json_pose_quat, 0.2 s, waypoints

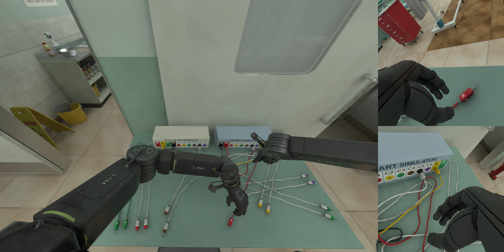R 433 -311 173, 1 30 -95, 48 -84 -26, 19, tips 12 23 105, 20 55 105, 5 55 106, -8 34 55, -18 33 49. L 262 -180 88, -6 8 -99, 72 70 1, 19, tips 12 -23 104, 20 -55 105, 5 -55 106, -8 -34 55, -18 -33 50. Base. Camera 135 -2 695, 70 1 -71, 1 -100 0
{"right": {"position": [0.433, -0.311, 0.173], "rotation": [0.145, -0.957, -0.246, -0.041], "gripper": 0.019, "thumb": [0.012, 0.023, 0.105], "index": [0.020, 0.055, 0.105], "middle": [0.005, 0.055, 0.106], "ring": [-0.008, 0.034, 0.055], "little": [-0.018, 0.033, 0.049]}, "left": {"position": [0.262, -0.180, 0.088], "rotation": [0.045, -0.390, -0.919, -0.025], "gripper": 0.019, "thumb": [0.012, -0.023, 0.104], "index": [0.020, -0.055, 0.105], "middle": [0.005, -0.055, 0.106], "ring": [-0.008, -0.034, 0.055], "little": [-0.018, -0.033, 0.050]}, "base": [0.000, 0.000, 0.000]}

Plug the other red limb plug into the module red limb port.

{"right": {"position": [0.434, -0.310, 0.172], "gripper": 0.020, "thumb": [0.012, 0.023, 0.104], "middle": [0.006, 0.056, 0.106]}, "left": {"position": [0.247, -0.201, 0.058], "rotation": [0.073, -0.324, -0.943, -0.026], "thumb": [0.012, -0.024, 0.104]}}
